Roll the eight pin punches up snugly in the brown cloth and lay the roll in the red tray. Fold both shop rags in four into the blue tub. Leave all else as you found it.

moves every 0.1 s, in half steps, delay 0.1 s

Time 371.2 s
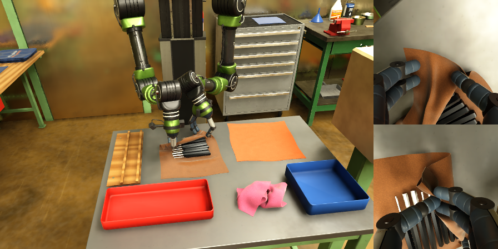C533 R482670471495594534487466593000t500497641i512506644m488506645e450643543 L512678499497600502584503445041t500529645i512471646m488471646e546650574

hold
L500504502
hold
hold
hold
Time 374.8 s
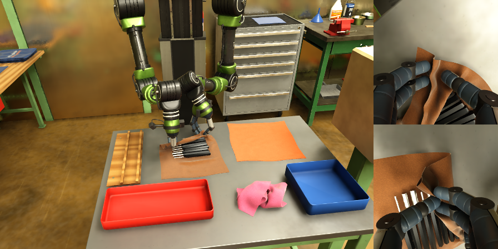C533 R482670471495594534487466593000t500497641i512506644m488506645e450643543 L512678499497600502584503446015t500516645i512483647m488483647e546650574

Lt500485494i500514495m500514495
Lt500483492i500515494m500515494
Lt500492497i500507498m500508498
Lt500499500i500502500m500502500
Lt500492497i500507498m500507498
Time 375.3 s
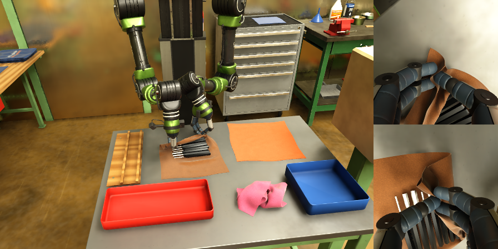C533 R482670471495594534487466593000t500497641i512506645m488506645e450643543 L512678499497600502584503446000t500506641i512493644m488493644e546650574

Lt500484492i500513494m500513494
Lt500483491i500514494m500514494
Li500514493m500514493
Lm500515493
Lt500483490i500515493
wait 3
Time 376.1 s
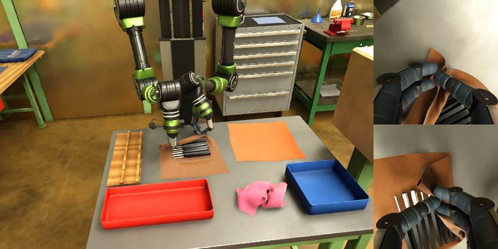C533 R482670471495594534487466593000t500497641i512506644m488506645e450643543 L512678499497600502584504446000t500506642i512494644m488494644e546650574

hold
R498500502498502500500 L500496502500508500500
L502490500500516500500
R498500504496504500500 L506484499500524500500
R498498504 L508476497500528500500
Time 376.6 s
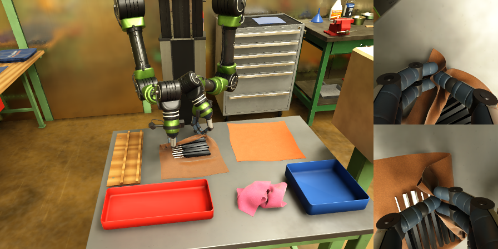C533 R482670471496594534488466593000t500497641i512506645m488506645e450643543 L512678499497600502582504444000t500506642i512494644m488494644e546650574

R498498504496504500500 L512470497500528500500
R496498502 L512466495500528500500
R496498502496504498500 L513468493498528500500
R494498503 L513470493500528500500
L513472491500528500500
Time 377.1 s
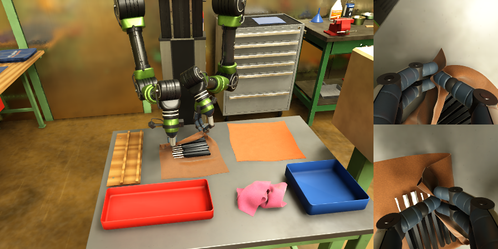C533 R481670471496595532490468594000t500497641i512506645m488506645e450643544 L514673498497600503570504429000t500506642i512494644m488494644e547650575

R494498503 L515474487502528502500
R494498503 L517474482504528504500
R492498501 L516476479504528504500
R492498501 L518476474504528504500
R492496501 L518480472504530502500
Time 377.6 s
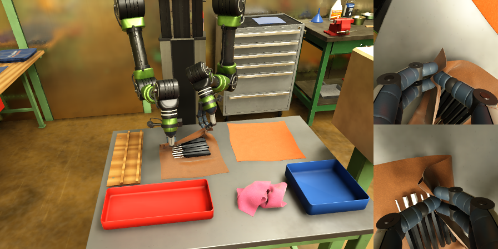C533 R480670472497595531491469595000t500497641i512506645m488506645e449644545 L517667495497600505555506417000t500506642i512494644m488494644e546650574

R492496501 L518484472504530502500
L516488473504528502500
R494498501498502500500 L514494473506522503500
R494500499496504500500 L514498473506516503500
R492500499 L514502473506512503500
